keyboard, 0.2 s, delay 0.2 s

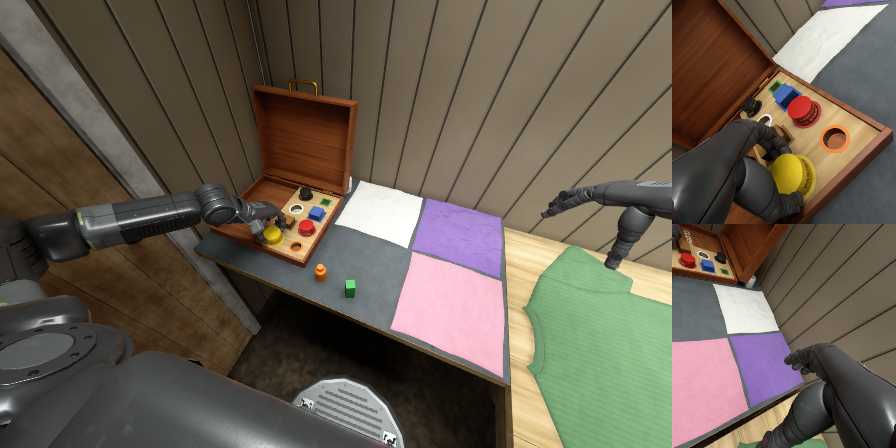R 425 327 259, 0 100 0, -29 0 96, 96, tips 15 -12 123, 21 106 124, 4 106 125, -13 107 122, -28 104 102. L -192 553 449, -1 100 0, -58 0 -82, 45, tips 15 -16 124, 24 -75 125, 6 -76 125, -10 -43 56, -22 -42 51. Base. Head 18 48. Camera 1429, 0 75 66, 100 0 0

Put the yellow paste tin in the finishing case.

L> f4 x15
